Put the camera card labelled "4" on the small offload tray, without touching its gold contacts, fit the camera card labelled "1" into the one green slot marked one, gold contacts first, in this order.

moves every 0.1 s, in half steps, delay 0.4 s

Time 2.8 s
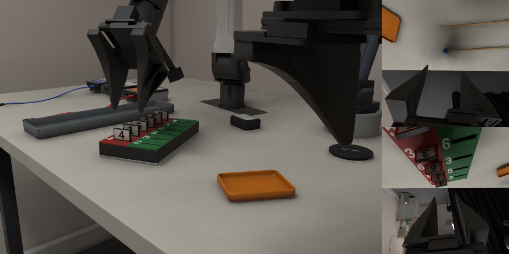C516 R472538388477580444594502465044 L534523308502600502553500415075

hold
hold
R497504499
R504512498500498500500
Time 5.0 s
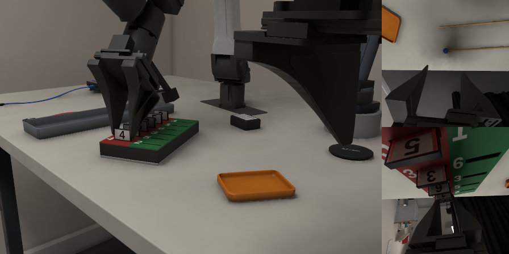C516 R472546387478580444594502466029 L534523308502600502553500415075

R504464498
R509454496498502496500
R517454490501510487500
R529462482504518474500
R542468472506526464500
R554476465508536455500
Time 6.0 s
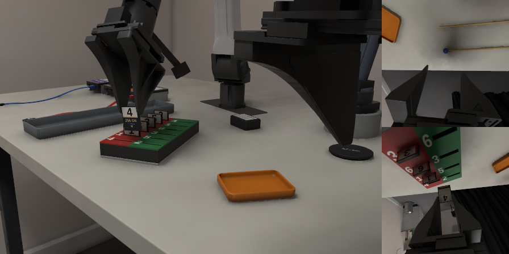C516 R478534383486585449587486453029 L534523308502600502553500415075

R563502460523550454500
R564506458525552458500
R565514460527552462500
R565520460530552465500
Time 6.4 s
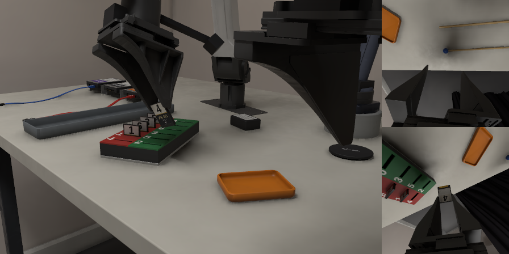C516 R491532375502591460559466427029 L534523308502600502553500415075

R563528459534552467500
R562532457534552469500
R561534459534550474500
R556536464532544479500
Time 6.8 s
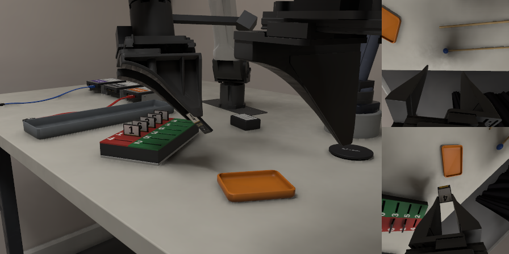C516 R503533368517595473519470407029 L534523308502600502553500415075

R542528472526534484500
R529520481517524490500
R517510488508512494500
hold
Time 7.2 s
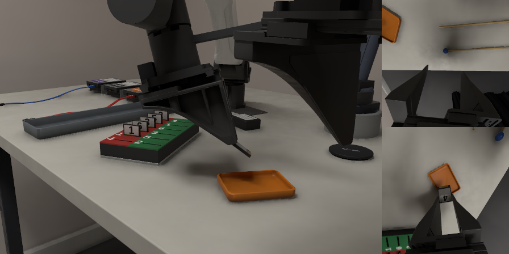C516 R515539360528595488481493402029 L534523308502600502553500415075

hold
hold
hold
R497508499500502500509
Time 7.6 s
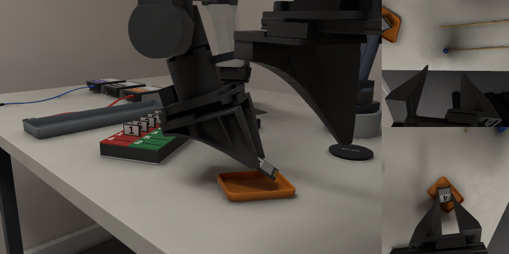C516 R519542356533594493467505406029 L534523308502600502553500415075

R494514501
R496528502
R495536504501500497509
R492536506501500497509
R489532505
R491528504503500501509
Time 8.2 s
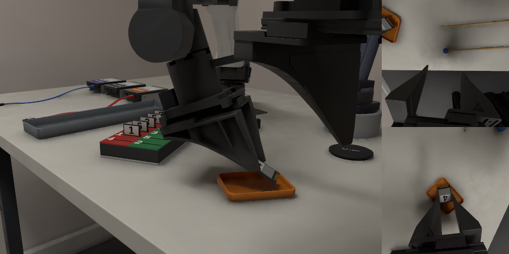C516 R519544356533594493467504406029 L534523308502600502553500415075

R493530503
hold
hold
hold
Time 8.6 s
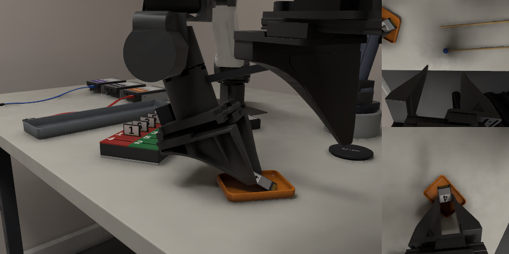C516 R518548357534594492467504406029 L534523308502600502553500415075

R495522504
R495526504
hold
hold
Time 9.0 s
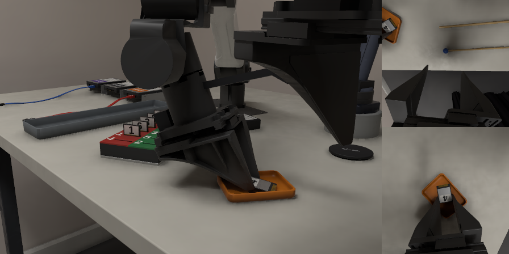C516 R518550357534594492467504406029 L534523308502600502553500415075

R495522504503500503510
R495524504503500503507
hold
hold
hold
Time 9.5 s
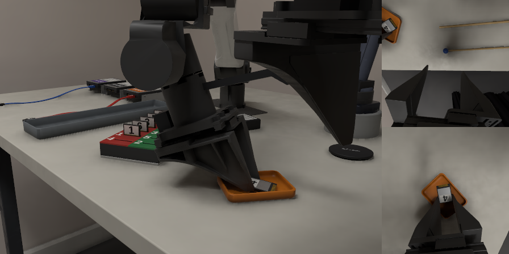C516 R518550357534594492467504406029 L534523308502600502553500415075

hold
R493502508502500504500
R490482507501498506500
R485462511500490509500
R476448515493480510500
R463442525488466512500
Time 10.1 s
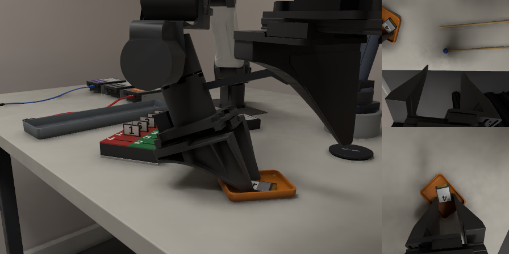C516 R518550356535593492467504406036 L534523308502600502553500415075

R449444538483452516503
R439448549482442519500
R437454555482436519500
R436466557487434519500
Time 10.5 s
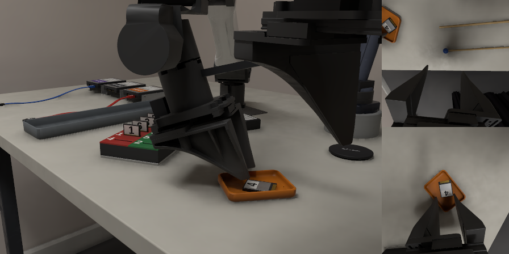C516 R515544360531595494476502403036 L534523308502600502553500415075

R434476558489434518500
R432484559489432518500
R431488555491432519500
R433496556495432518503
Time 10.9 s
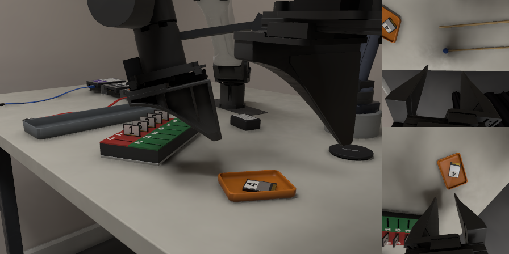C516 R503535369522597494516490402039 L534523308502600502553500415075

R435502556498432516500
R436508557500434515500
R438510552502438514500
R448510545503448512500
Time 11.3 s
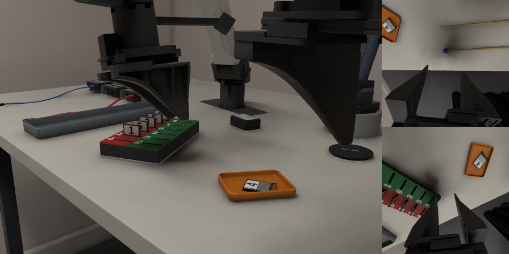C516 R490533380511599496560490421040 L534523308502600502553500415075

R462508532501462508500
R479504521500478504500
R489500509
R495498504
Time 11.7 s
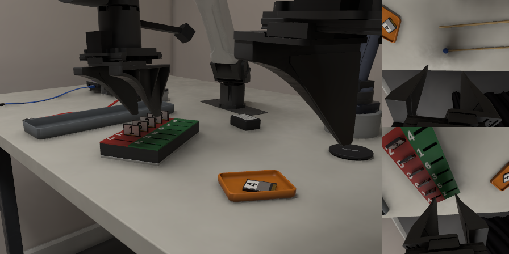C516 R478535391503600500589497454042 L534523308502600502553500415075

hold
R499498503
hold
hold
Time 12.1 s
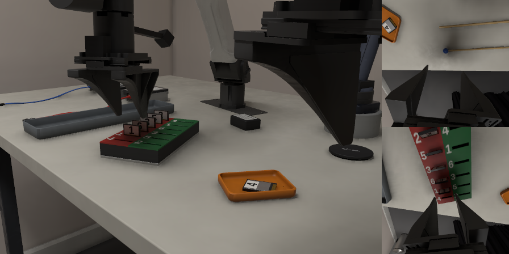C516 R474537394500600500594500467042 L534523308502600502553500415075

hold
R501504502501496502500
R505516502502494504500
R503526503503496501500
R503532501
R502528499
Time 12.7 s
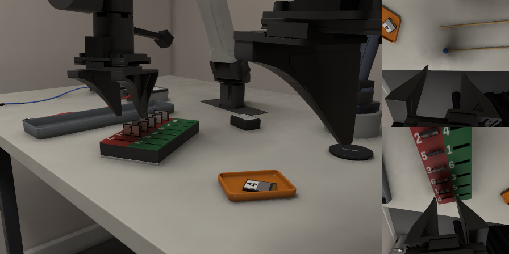C516 R474537394500600500594500467042 L534523308502600502553500415075

R504524500
R501514502
hold
hold
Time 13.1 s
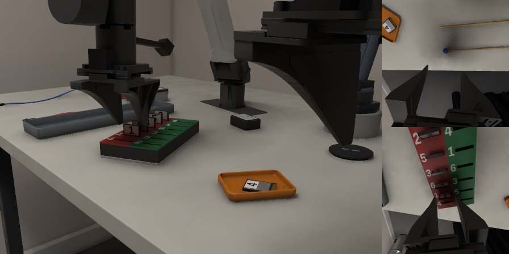C516 R475542395500600501595501469042 L534523308502600502553500415075

R502504499503498501481
hold
hold
R500502500500500500500
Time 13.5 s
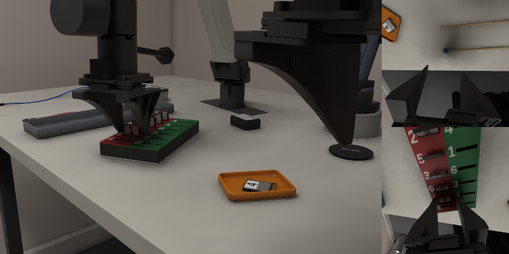C516 R475544395500600501595501469042 L534523308502600502553500415075

hold
hold
hold
hold
